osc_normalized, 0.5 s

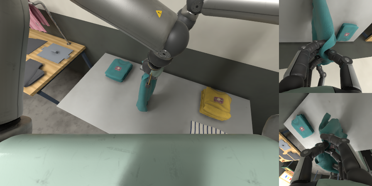R 580 -112 1184, 17 24 -96, -74 -61 -28, 0, tips 0 0 140, 23 -4 141, 0 16 149, -23 0 144. L 482 -51 1186, 46 7 -88, 29 93 22, 2, tips 0 5 141, 23 -6 145, 0 -15 148, -23 -3 144. Base. Head 0 60. Camera 123 -2 1598, 49 0 -87, 0 -100 0

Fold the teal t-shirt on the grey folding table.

[-0.001, 0.000, 0.265, 0.000, 0.000, 0.000, 1.00, 0.000, 0.000, 0.000, 0.000, 0.000, 0.000, 0.000, 0.000, 0.000, 0.000, 0.000, 0.000, -0.002, 0.000, 0.262, 0.000, 0.000, 0.000, 1.00, 0.000, 0.000, 0.000, 0.000, 0.000, 0.000, 0.000, 0.000, 0.000, 0.000, 0.000, 0.000, 0.000, 0.000, 0.000, 0.000, 0.000]
